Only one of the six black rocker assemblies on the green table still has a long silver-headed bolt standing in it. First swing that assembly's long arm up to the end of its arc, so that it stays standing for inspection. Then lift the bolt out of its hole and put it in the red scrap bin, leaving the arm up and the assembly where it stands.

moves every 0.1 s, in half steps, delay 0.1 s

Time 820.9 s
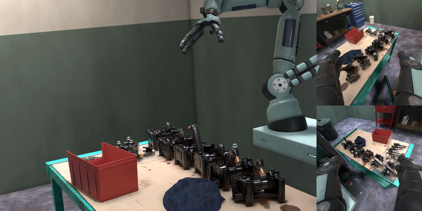C511 R540533742469558425415518549152t500408677i515590678m485590678e651498790 L602554606418547534540505591152t500592677i515409678m485409678e715498647

hold
R501504496500498500500t500504500i500497500m500497500
R501510490500494500500t500507500i500493500m500493500
R502522478501488498500t500510500i500490500m500490500
R506534464501482496500t500510500i500490500m500490500
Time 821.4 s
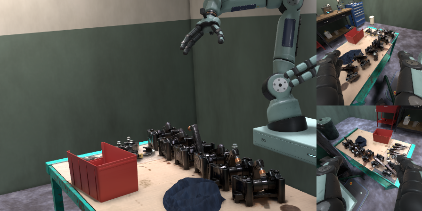C511 R541535741471558424413518547148t500414677i515585679m485585679e650498791 L602554606418547534541505591152t500592677i515409678m485409678e715498647

R508548452502476494500t500509500i500490500m500490500
R507558442502472492500t500507500i500489500m500489500
R506564437501470488500t500506499i500490499m500490499
R507566435502472486500t500506499i500490499m500490499
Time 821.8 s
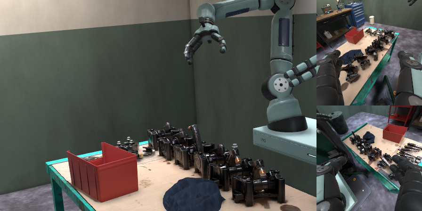C511 R543546730488560421407522531124t500425677i515572679m485572679e641497793 L602554606418547534541505591152t500592677i515409678m485409678e715498647

R507568433502474486500t500506500i500490500m500490500
R505568433501476484500t500507500i500489500m500489500
R503566434501478484500t500508500i500488500m500488500
R503566434503480484500t500509500i500488500m500488500
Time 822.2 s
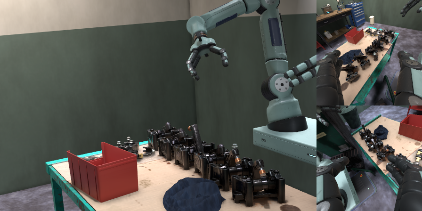C511 R544560716510561421406533513104t500432677i515559678m485559678e623495793 L602554606418547533540505591152t500592677i515409678m485409678e715498648

R505566433502482486500t500509500i500488500m500488500
R506564431503484488500t500509500i500488500m500488500
R506564431505488491500t500509500i500488500m500488500
R506562431506490493500t500509500i500488500m500488500
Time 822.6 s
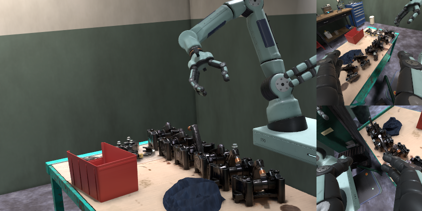C511 R546574701527561425409542501079t500443677i515545678m485545678e603496789 L602554606418547533540505591152t500592677i515409678m485409678e715498648

R508562429507490498500t500509500i500488500m500488500
R508562429508492502500t500510500i500495500m500495500
R509560428510492509500t500511500i500495500m500495500
R509558428511494514500t500511500i500498500m500498500
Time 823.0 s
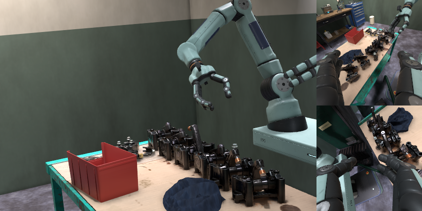C511 R548588687533564431410543497057t500454677i515534678m485534678e588499782 L602554606418547533540505591152t500592677i515409678m485409678e715498648

R508554429513496520500t500507500i500499500m500499500
R509552434515498525500t500507499i500493499m500493499
R509544440516498530500t500501500i500499500m500499500
R505536449516498530500t500504500
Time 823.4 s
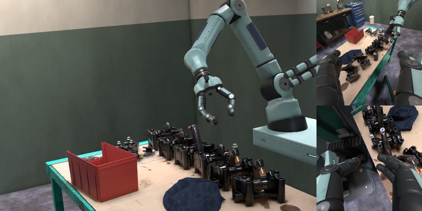C511 R550600672526575439405530497043t500464676i515530678m485530678e580501774 L602554606418547533540505591152t500592677i515409678m485409678e715498648

R502528459514498531500
R500524465514498531500
R500520471514498531500t500501500i500501500m500501500
R497518474514498531500
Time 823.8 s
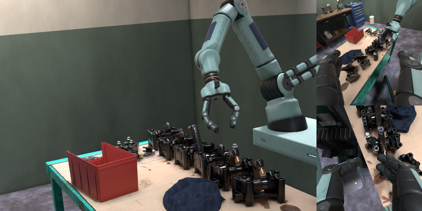C511 R550606663510585448400509497041t500467677i515531678m485531678e580500766 L602554606418547533540505591152t500592677i515409678m485409678e715498648

R496514480514496531500
R494512484514496531500
R493510489514496531500
R492508491514496529500
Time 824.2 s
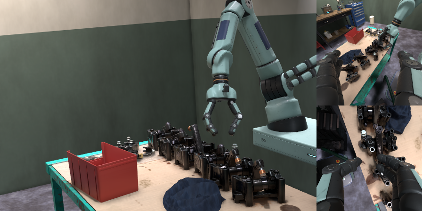C511 R548609660492590457401488493041t500467677i515531678m485531678e585498757 L602554606418547534541505591152t500592677i515409678m485409678e715498648

R491506495514496529500
R488506497514494531500
R488504499512494529500
R489502501512496524500
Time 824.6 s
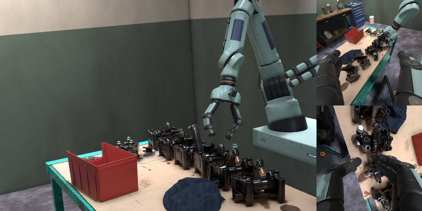C511 R546611659474590465406468487041t500467677i515531678m485531678e592495749 L602554606418547534541505591152t500592677i515409678m485409678e715498647

R491502502509498519500
R494500500507498512500
R496500501504500507500
hold
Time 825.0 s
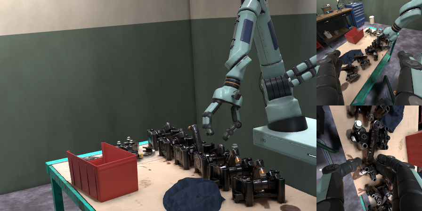C511 R544611659464588469411458483041t500467677i515531678m485531678e598494743 L602554606418547534541505591152t500592677i515409678m485409678e715498647

hold
hold
R497510497
R490522493
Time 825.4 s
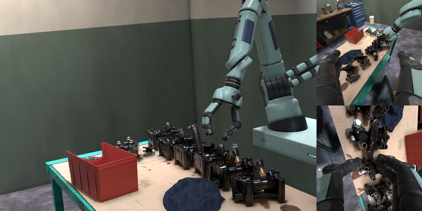C511 R543611659463588470411457483041t500467677i515531678m485531678e599494742 L602554606418547534541505591152t500592677i515409678m485409678e715498647

R483536489
R479546486500498500500
R481544486
R483536487500500500500
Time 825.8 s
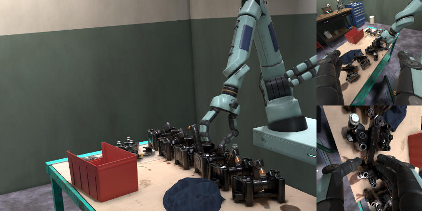C511 R540619656463588470411457483041t500467677i515531678m485531678e597496735 L602554606418547533540505591152t500592677i515409678m485409678e715498648

R486528490
R488526490
R490524493
R493520494
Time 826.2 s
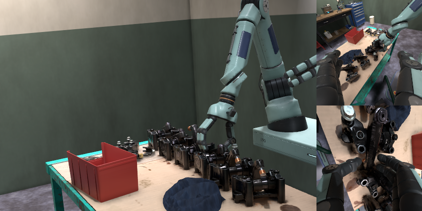C511 R537625654463588470411457483041t500467677i515531678m485531678e595499727 L602554606418547534540505591152t500592677i515409678m485409678e715498648

R497512497
hold
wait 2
Rt500503500i500497500m500497500
Rt500507500i500493500m500493500
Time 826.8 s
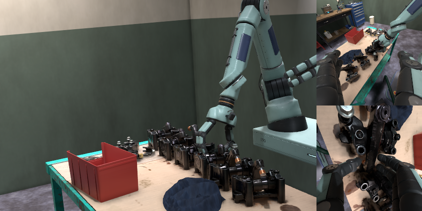C511 R536628653463588470411457483041t500467677i515531678m485531678e595501724 L602554606418547534541505591152t500592677i515409678m485409678e715498647

Rt500510500i500490500m500490500
Rt500511500i500489500m500489500
Rt500502500i500499500m500499500
Rt500504498i500497498m500497498
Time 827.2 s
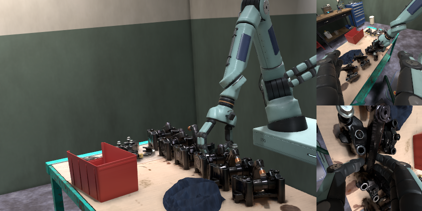C511 R536628653463588470411457483024t500477677i515523679m485523679e595501724 L602554606418547534541505591152t500592677i515409678m485409678e715498647

R500500500t500510495i500492496m500492496
Rt500514494i500489496m500489496
R500498500502500501500t500512495
R500494500504500501500t500512496i500489497m500489497
R501490498508500502500
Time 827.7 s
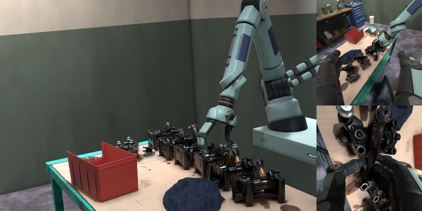C511 R536628653464588470411457482022t500478675i515522677m485522677e595501724 L602554606418547534541505591152t500592677i515409678m485409678e715498647

R501484498513500504500
R502480494521500508500t500513495
R502474492528500510500
R503470488532500512500
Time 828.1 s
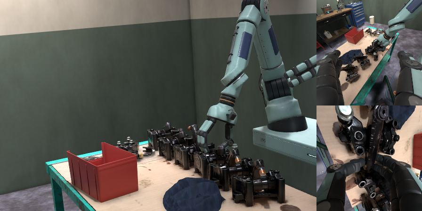C511 R536625653461590479412457478021t500478676i515521678m485522677e596501723 L602554606418547534541505591152t500592677i515409678m485409678e715498647

R505468485532500512500
R506468481530500511500
R509466478530500511500
R509470476528500510500
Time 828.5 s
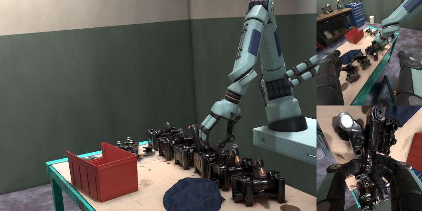C511 R537619651455589500416457467021t500478676i515522678m485522677e600504714 L602554606418547534540505591152t500592677i515409678m485409678e715498648

R510474474526500510500
R508478473522500509500
R509480469521500508500
R511482470519500508500
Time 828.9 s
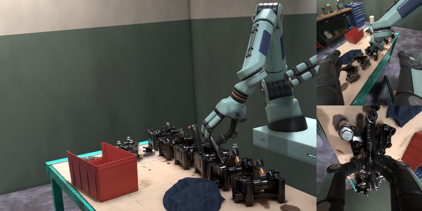C511 R538614646450585518418460459021t500478675i515522678m485522677e605509703 L602554606418547533540505591152t500592677i515409678m485409678e715498648

R512486468517500507500
R511490470511500505500
R509494476507500504500
R505498483
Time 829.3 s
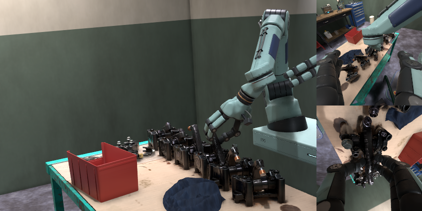C511 R540611640447580528419462454020t500479675i515521678m485522678e609516694 L602554606418547533540505591152t500592677i515409678m485409678e715498648

hold
R501500498499500502500t500512496i500491497m500487496
hold
hold
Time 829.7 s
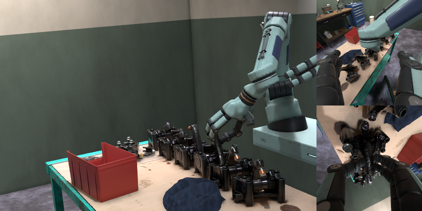C511 R541611638446579529420462453019t500479675i515519677m485522678e610517692 L602554606418547534540505591152t500592677i515409678m485409678e715498648

Re489498503
Re479498506
Re477498508
Re477500508
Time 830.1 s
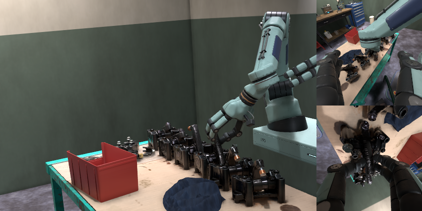C511 R541611638446579530420462453019t500479675i515519677m485523678e608517692 L602554606418547534541505591152t500592677i515409678m485409678e715498647

R501502498502500501500
R500502492509500505500
R502502486517500507500
R503504484519500508500
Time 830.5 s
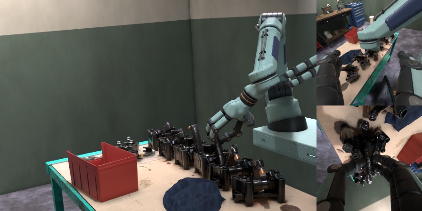C511 R541611638445577532420463452019t500479675i515519677m485522678e605519692 L602554606418547534541505591152t500592677i515409678m485409678e715498647

R502504486519500506500
R501504488519500506500
R502506486519500508500
R504506487519500508500
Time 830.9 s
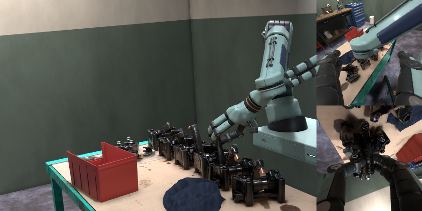C511 R542611635442570542422467447019t500479675i515519677m485522678e609527683 L602554606418547533540505591152t500592677i515409678m485409678e715498648

R501506488519500508500
Ri500493498m500486495
R502504494
R500500500496500499500
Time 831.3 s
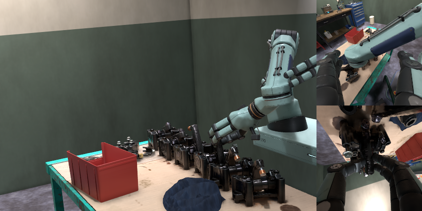C511 R542611634440562550423470444019t500479675i515519677m485522678e612535677 L602554606418547534541505591152t500592677i515409678m485409678e715498648

hold
hold
hold
hold
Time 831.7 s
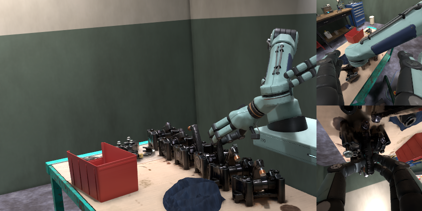C511 R542611634440564549422470445019t500479675i515519677m485522678e611534677 L602554606418547534540505591152t500592677i515409678m485409678e715498648

hold
R500498500500500500500
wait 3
R500498500500500500500
hold
hold
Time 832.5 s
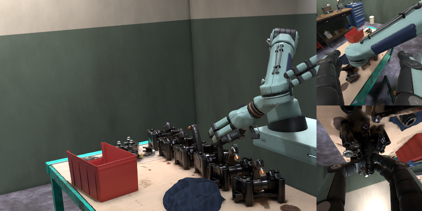C511 R542611634441564549422471444019t500479675i515519677m485522678e611533678 L602554606418547534541505591152t500592677i515409678m485409678e715498648

hold
R500500500t500509497i500495499m500489496
Rt500503499i500498500m500496499
Rt500499500i500501500m500501500
hold
Rt500499500i500501500m500501500
Ri500501500
Rt500497500i500504500m500503500
Rt500493500i500509500m500507499
Rt500491500m500506499
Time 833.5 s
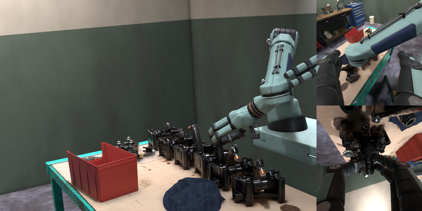C511 R542611634441564549422470445025t500476676i515522677m485525679e611533678 L602554606418547534541505591152t500592677i515409678m485409678e715498647

Rt500495501i500506501m500503500
R502498501
R505490497498500501500
R511482493493502502500
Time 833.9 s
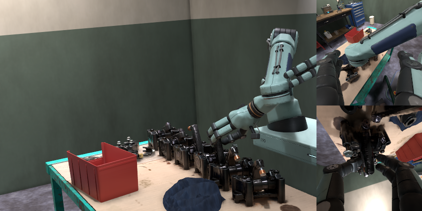C511 R542611634441564549422470445038t500469677i515529678m485530678e611533678 L602554606418547534541505591152t500592677i515409678m485409678e715498647

R515474492486508504500
R521470494478516504500
R521474498474522505500
R518482501472524504500
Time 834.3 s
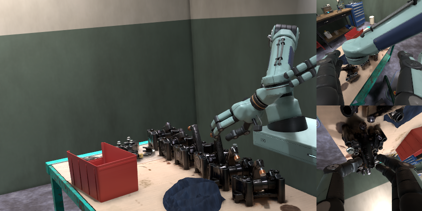C511 R546605632443568545419462455038t500469677i515530678m485530678e613530680 L602554606418547534541505591152t500592677i515409678m485409678e715498647

R516486503471524506500
R516490503469524505500
R515492505470524504500
R513492506470526504500
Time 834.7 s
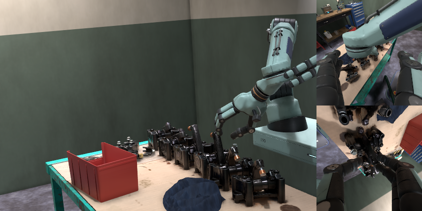C511 R550603633447575540415451479037t500469677i515530678m485530678e613524685 L602554606418547534541505591152t500592677i515409678m485409678e715498647

R511494505472526504500
R512494503471524506500
R513494504471524506500
R513494504469524505500
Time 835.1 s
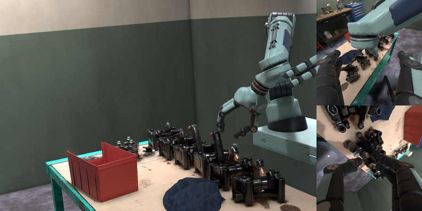C511 R552602633451581532416446506037t500469677i515530678m485530678e613518690 L602554606418547534541505591152t500592677i515409678m485409678e715498647

R511494505470524504500
R511494505470524504500
R513494506471524506500
R513494504471524506500
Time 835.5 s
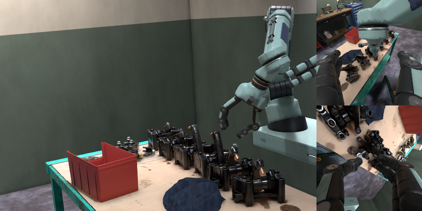C511 R555601634453585522421448533037t500469677i515530678m485530678e614512697 L602554606418547534541505591152t500592677i515409678m485409678e715498647

R513494504469524505500
R511494505470524504500
R511494505472524504500
R513494504471524506500
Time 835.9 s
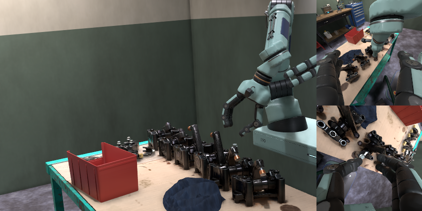C511 R557600635452587512431455557037t500469677i515530678m485530678e616507704 L602554606418547534541505591152t500592677i515409678m485409678e715498647

R513496506469524505500
R513494506469524505500
R513496506471524506500
R513496504471524506500
